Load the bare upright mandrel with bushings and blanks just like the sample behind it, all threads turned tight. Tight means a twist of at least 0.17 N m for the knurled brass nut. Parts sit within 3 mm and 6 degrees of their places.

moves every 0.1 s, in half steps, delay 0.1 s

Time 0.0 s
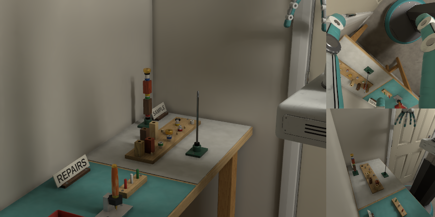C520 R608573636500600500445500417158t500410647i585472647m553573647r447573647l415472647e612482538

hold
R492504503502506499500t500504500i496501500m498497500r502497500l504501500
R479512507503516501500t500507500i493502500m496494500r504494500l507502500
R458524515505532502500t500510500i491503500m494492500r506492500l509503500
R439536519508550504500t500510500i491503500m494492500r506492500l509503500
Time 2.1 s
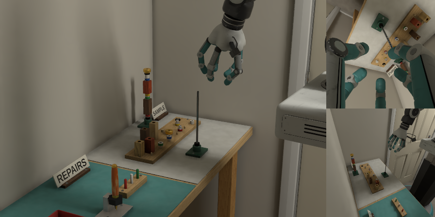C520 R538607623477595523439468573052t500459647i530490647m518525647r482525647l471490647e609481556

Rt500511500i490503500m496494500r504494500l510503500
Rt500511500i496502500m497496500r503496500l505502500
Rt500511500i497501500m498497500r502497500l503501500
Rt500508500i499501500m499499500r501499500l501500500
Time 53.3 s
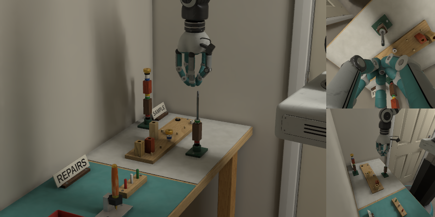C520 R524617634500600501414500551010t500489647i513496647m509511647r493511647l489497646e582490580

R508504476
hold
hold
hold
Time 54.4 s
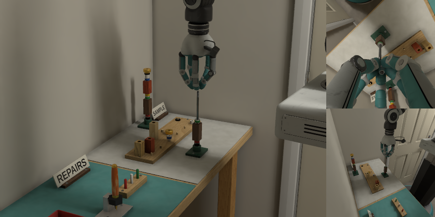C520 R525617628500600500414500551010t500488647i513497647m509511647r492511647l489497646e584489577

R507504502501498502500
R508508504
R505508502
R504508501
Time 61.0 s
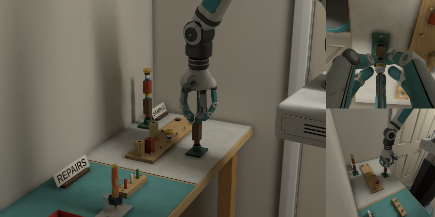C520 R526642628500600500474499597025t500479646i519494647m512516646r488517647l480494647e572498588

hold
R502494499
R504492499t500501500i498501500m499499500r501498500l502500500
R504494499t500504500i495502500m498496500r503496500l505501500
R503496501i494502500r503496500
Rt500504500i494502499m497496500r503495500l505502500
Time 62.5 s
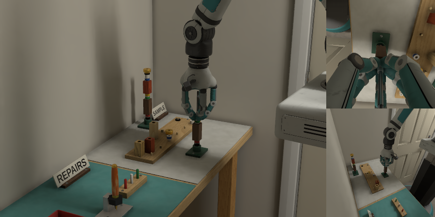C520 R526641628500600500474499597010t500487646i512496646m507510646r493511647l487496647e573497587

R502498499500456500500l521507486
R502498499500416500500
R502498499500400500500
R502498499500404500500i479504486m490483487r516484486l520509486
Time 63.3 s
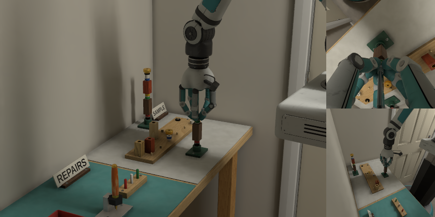C520 R526641628500600500414500550010t500487646i512500646m505511646r489508646l489493646e572498587

Ri501500500r499501500l499500500
Rt500499500l499500500
Rm501500500r500501500
R504502501500500500500t500497500i502499500m502502500r499503500l498500500
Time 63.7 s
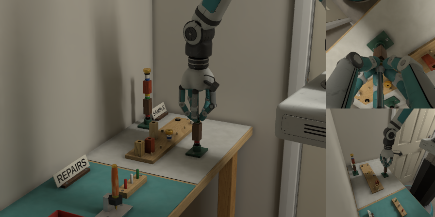C520 R525642628500600500414500550014t500485646i514500647m506513646r487509647l487492647e572498587

Rt500494500i506496500m505504500r498507500l494500500
Ri507494499m505504500r499507499l493501499
R502498499t500498501i504495500m504502501r500505500l496501500
Rr501502500l498501500
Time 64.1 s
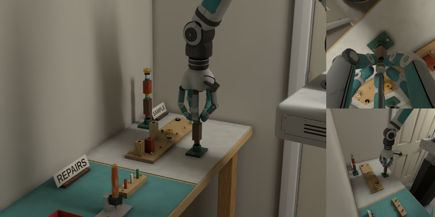C520 R526642628500600500413500550024t500479646i519496646m510516646r487515646l481493646e572498588

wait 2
Ri499500500
hold
Rr501500500
R502490499
R502482499
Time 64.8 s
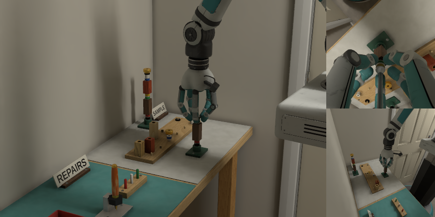C520 R526642628500600500414500550024t500480647i519494646m511517647r488516646l480493646e572498588

R502480499
R503482501
hold
R502496499
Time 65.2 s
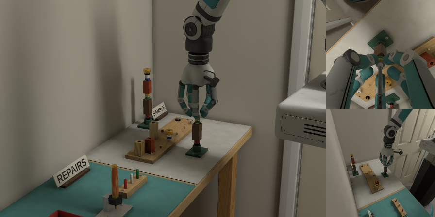C520 R526638628500600500414500550024t500480647i519494646m511517647r488516646l480493646e574496586

Rt500502500i499500500m499498500r501499500l501501500
Rt500506500i496501500m497495500r503496500l504502500
hold
Ri496501500r503496500l505502500
Rt500503499i497501499m498497498r502498499l503501499
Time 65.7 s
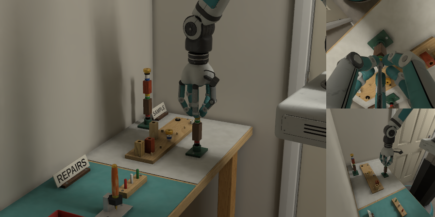C520 R526638628500600500414500550016t500485647i517495646m509513647r490514647l483495647e574496586

Rt500506497i493502496m495493496r504494496l507502496
Rt500500499i498500500m500499500r500499500l501500500
R503502501500492500500t500498500i500500501m501501501l500500501
R503504501500488500500
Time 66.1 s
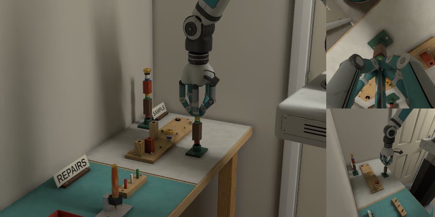C520 R526638628500600500414500550007t500488645i512496645m507509645r492510645l488496645e574496586

R502506499t500499501
R502506499500502500500
R502504499500512500500
R503504501500518500500
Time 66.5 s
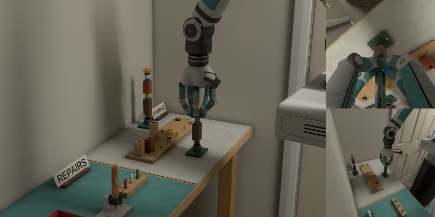C520 R526640628500600500411500546012t500486647i513496646m508511646r491511646l487496646e573497587

R502506499500514500500
R502508499500508500500
R502508499500498500500
R502508499500488500500r501500500
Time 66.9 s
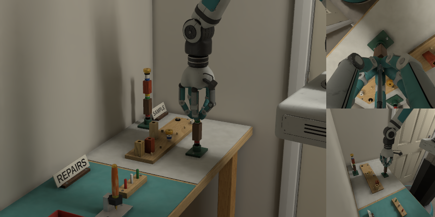C520 R526641628500600500417500555013t500485647i514496646m508511646r491511647l486495647e573497587

Rt500501499i499500500
Rt500502499l502501500
hold
Rl503501499
hold
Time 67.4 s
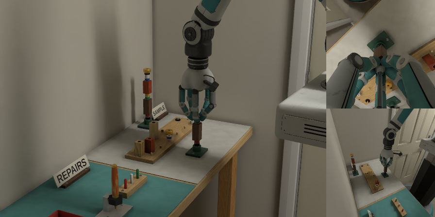C520 R526642628500600500414500551013t500485647i514496647m509512647r491512647l486495648e572498588

Ri498501500r501498499
R502498499t500500499i500500499m501501500r500500499l501500498
R502496499t500496499i504499499m503504500r498503499l497499498
R502496499t500494499i506498499m504505500r497505499l496498498
Rt500495500i505498500m503504500r497504500l496498499
Rt500498501l497499501
Ri501500501
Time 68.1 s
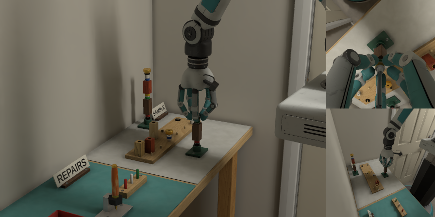C520 R525641628500600500414500551023t500480646i518494646m512516646r489516646l483494645e572498587

hold
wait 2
R503486501t500496500i503499500m502502500r498503501l497499500
R503470501t500493500i506498500m504505500r496506501l493498500
R504448499t500493500i507498500m504506500r496506500l493498500
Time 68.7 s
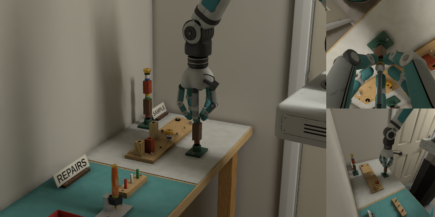C520 R525640628500600500414500551026t500479647i520494647m513517646r488517646l480493647e573497587

R504428499i505498500r497504500
R502412499
R500410500
R487430498498502501500
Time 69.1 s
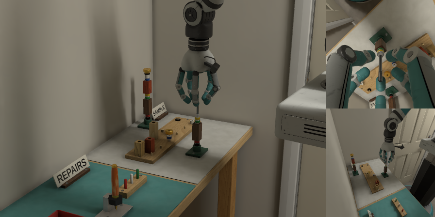C520 R526626628500600501414500551039t500472647i526492647m516522646r484522647l474491647e580491580

R469456496
R441486495500504500500
R420508494500506500500
R413532492500508500500
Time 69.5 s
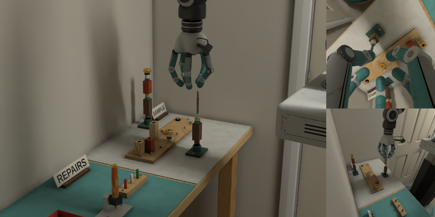C520 R518615627500600500415500552040t500472647i527491647m516523647r484523647l473491647e581490577

R416548491
R427562492501504502500
R440574493
R454584495
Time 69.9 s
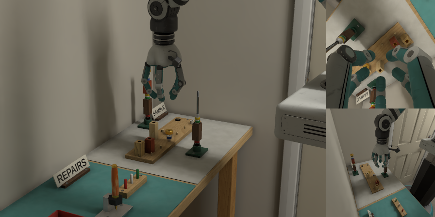C520 R498628625501600500417500556040t500472647i527491647m517523647r484523647l473491647e563502584

R467588497
R483576500
R494560500
R500538500
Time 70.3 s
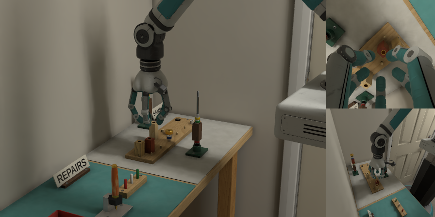C520 R491644624501600500417500556040t500472647i527491647m517523647r484523647l473491647e555510587

R504520499
R504506501
hold
R503498501
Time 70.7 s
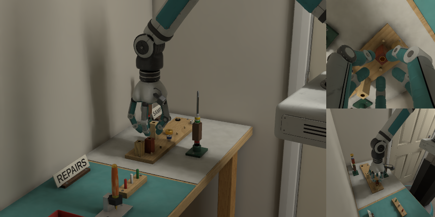C520 R491650624500600500417500556040t500472647i527491647m517523647r484523647l473491647e552514588

hold
R502500499
R502510499500504500500
R502520499500506500500
R503524501498504501500
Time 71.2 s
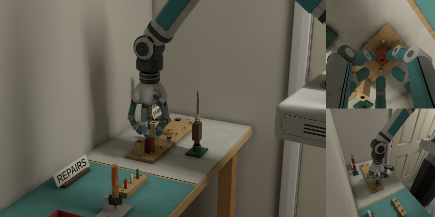C520 R491652624500600500418500558040t500472647i527491647m517523647r484523647l473491647e552514588

R503524501498502501500
R503520501500502500500
R502514499t500502500i498501500m499499500r501498500l502501500
R504508499t500506500i495502500m497496500r503496500l505502500
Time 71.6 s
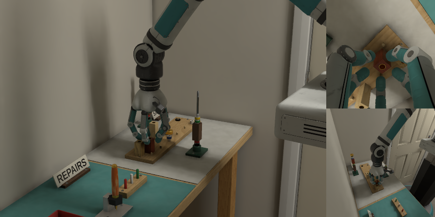C520 R491657624500600500419500559040t500472647i527491647m517523647r484523647l473491647e549518590

R504504499i495502500r503496500
R502500499500496500500t500506500i494502500m497496500r503495500l505501500
R498498501500490500500t500506500i494502500m497496500r503495500l505501500
R498498501500488500500t500505500i494502500m497496500r503495500l505501500
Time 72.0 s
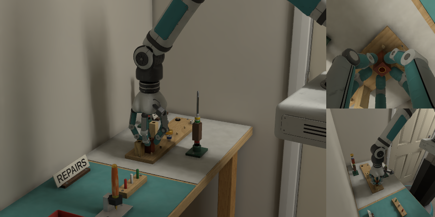C520 R490658624500600500418500557028t500479647i521493647m514519647r487518647l479493647e549519590

R497498499500488500500t500506500i494502500m497496500r504495500l505502500
R497498499500490500500t500501499i499500499m497496500r501499499l505502500
R497500499500492500500t500500499m500499500l505502500
R500500500t500505498i493502497m498496498r505494497l504501498
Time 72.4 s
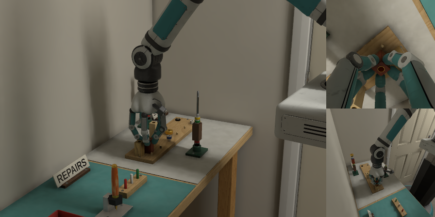C520 R489658624501600500413501550023t500481647i519494648m511516648r488516647l483495648e548519590

R502498499501498502500t500510496i487504494m495492495r508490495l508502495
Rt500513494i482506491m492488492r510486492l513503492
Rm491488492r510486491l513503492
Rm492488492l513502493
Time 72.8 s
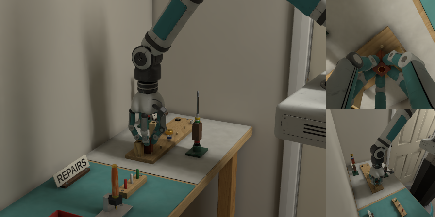C520 R489658624500600500413500549020t500483647i518494647m510515647r489515647l485496646e548519590

R503490501l512501493
R503480501
R504462501
R504444501r511488492
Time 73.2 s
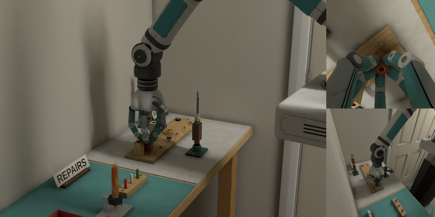C520 R489655624500600500413500549019t500483647i518494647m510515646r488514647l485496646e549518589

R509422501500498500500r511491493l512500493
R516406503r512493494
R527402503497498499500
R537404504497498499500m492487492l512499494
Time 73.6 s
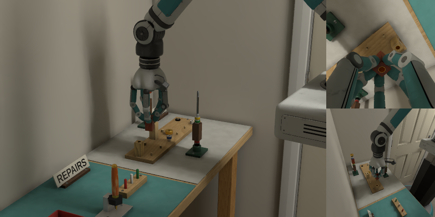C520 R492635624500600500412500548018t500484647i518494648m511515646r488512647l485496645e559505585

R549410508500498500500
R560418509500498500500
R571428509499498498500r512494494l512497494
R580438510499496498500
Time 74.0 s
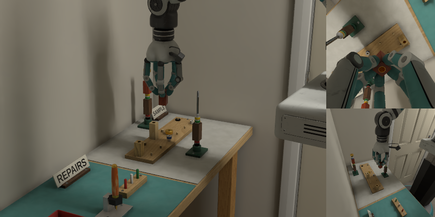C520 R503619626499600500412500547018t500484647i518494648m511515646r489512647l485496646e569497581

R587452512
R587464512500498500500
R571482509i482505490r513495494l512497494
R548498504
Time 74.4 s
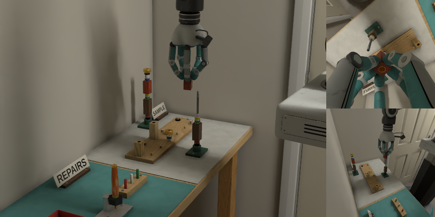C520 R521609628499600500411499545018t500484647i518494648m511515646r489512647l485496646e584488576

R524502502r513496494l512496494
R509500501
hold
Ri482506490m490488492r512496495l512495495
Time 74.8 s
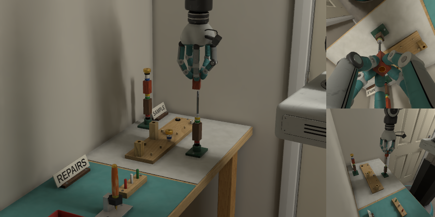C520 R525610629500600500411500545018t500484647i518494648m511514646r489513646l485496646e587487574

R504498499500502500500
R506500500497510499500
R509504501494520500500
R507504502492524501500
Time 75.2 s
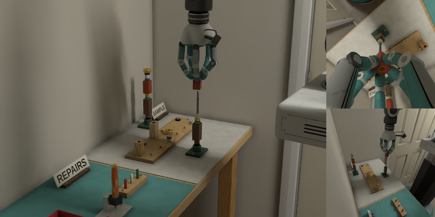C520 R525610629500600498413501549018t500484647i518494648m511515646r489513647l485496646e587487575

R507504502494522502500
R505506502496514501500
R504506501
R502506499i481506490m491487491l511494495
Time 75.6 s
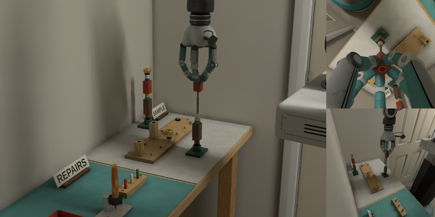C520 R526612629499600494421503561018t500484647i518494648m511515646r489513647l485496646e587488577

R502506499
R502506499
R502506499
hold
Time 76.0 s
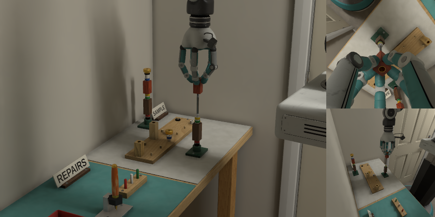C520 R526613629499600494420503561018t500484647i518494648m511515646r489513647l485496646e586488577

hold
hold
R504516501
R503536501
R502552499
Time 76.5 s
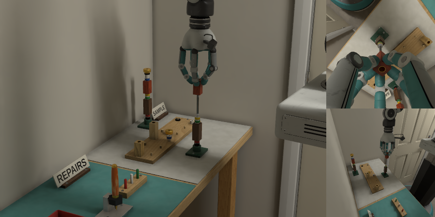C520 R526615629499600494420503560018t500484647i518494648m511515646r489513647l485496646e585489578

R502562499
R502558499t501512494i481506489m491486491r511497495l510495495
R504546501
R504528501
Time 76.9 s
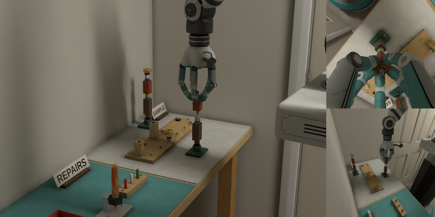C520 R526628629499600494420503561018t500484647i518494648m511515646r489513647l485496646e579493584

R504514499t501509495i485505492m494490494r507496497l507498497
Rt500503499i495502498m498496498r503499499l503499499
Rt500499500i501500500m501500500r500501500l500499500
R502504499r500501500l499499500
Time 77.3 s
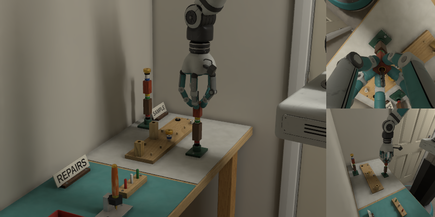C520 R526631629499600494420503560019t500483647i519494648m511515647r488513647l485496646e577494585

Rt500499500i501500500m500501500r500501500
Rt500499500m500501500r500501500l499499500
Rt500497500i502499500m502502500r498503500l497498500
Rt500495499i504498499m503503499r497505500l495498500
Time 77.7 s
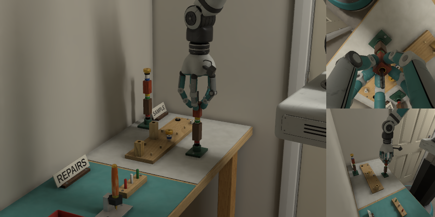C520 R526632629499600494420503561022t500481648i521493648m512516647r488514647l483496646e577495585

Rt500497500m502502500r498504500l496498500
Ri501500499r500502500l498499500
Rt500500499i499501500m499500501
Ri498501500m499499500l500500501
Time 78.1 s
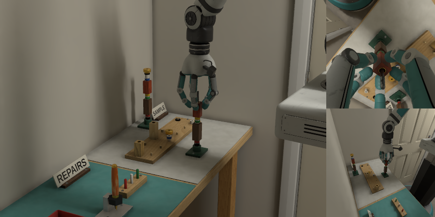C520 R526632629499600494420503560029t500478647i523493647m514519647r486518647l479493646e577494585

hold
Ri499500499
Rt500500501
R502496499i498501500m499499500r501499500l501500500
R502482499t500501500i497501499m498497499r502498499l503501499
R502464499t500506497i490503496m494492496r506492496l509503496
R504442501t500501500i499500500m499500500r501500500l500499500
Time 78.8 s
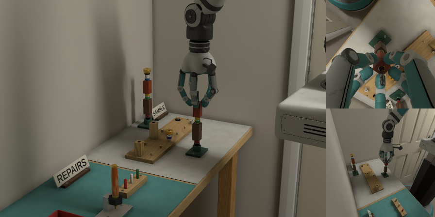C520 R526630629499600494420503561026t500478647i520494646m512516646r488517646l481494646e578494585

R503428501502496499500i502499501m501502501r499502501l498499501
R492436507502492499500
R478460516503490501500
R458494532504486501500
